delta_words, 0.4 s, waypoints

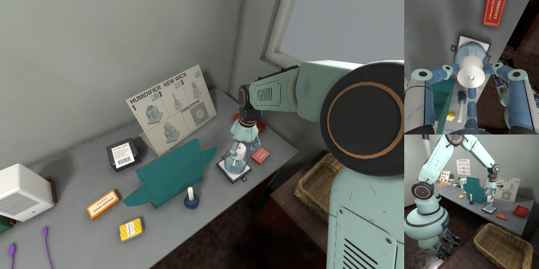R 149 560 399, 0 100 -1, 36 -1 -93, 52, tips 0 -35 145, 28 16 144, -29 18 144. Base. Head 17 50. Camera 720, 0 77 64, 100 0 0

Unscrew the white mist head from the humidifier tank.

R down 14 tipaway 0 open 21t500490502i509505502m490505503 B500500500 E498500
